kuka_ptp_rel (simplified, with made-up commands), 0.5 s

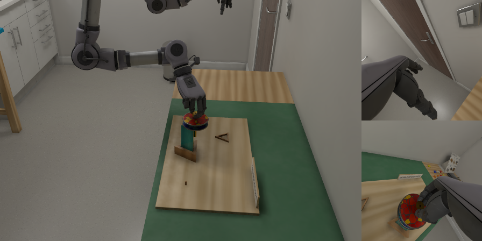R joints -19 7 111 -27 -77 69, 328 -391 201, 1 1 -100, 45 -89 0, 16, tips 13 31 124, 22 63 125, 5 61 125, -12 43 56, -28 40 51. L joints 26 8 83 -25 -85 57, 584 422 336, 7 2 -100, -48 -87 -5, 96, tips 15 12 123, 26 -105 124, 5 -106 125, -16 -106 122, -40 -102 103. Torso joints 711. Base. Camera 177 -1472 862, 8 84 -54, 100 -9 0

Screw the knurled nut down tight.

R: PTP_REL {A1 0.10, A2 0.18, A3 2.08, A4 0.37, A5 -1.97, A6 -0.97}
R: GRIP(22.3)
R: SET_thumb({thumb_x -3.5, thumb_y -14.9, thumb_z 2.9})
R: SET_index({index_x 0.7, index_y 10.1, index_z 1.8})
R: SET_middle({middle_x 0.0, middle_y 8.8, middle_z 1.9})
